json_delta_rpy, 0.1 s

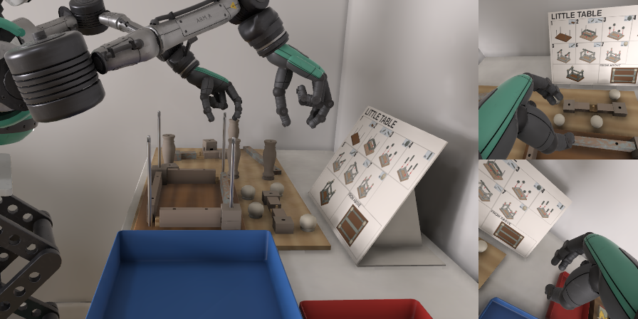R 544 -435 306, 2 0 -100, 94 -33 2, 31, tips 15 24 124, 24 70 125, 6 70 126, -10 40 66, -21 39 59. L 558 -78 246, 5 -48 -88, -100 -7 -1, 55, tips 15 -12 124, 24 -82 125, 7 -82 125, -10 -40 66, -21 -39 60. Base. Camera 81 -1121 459, 43 86 -27, 90 -44 4

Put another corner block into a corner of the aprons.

{"left": {"position": {"x": 6.4, "y": 20.3, "z": 9.0}, "rotation": {"roll": 0.1, "pitch": -0.1, "yaw": 3.4}}}
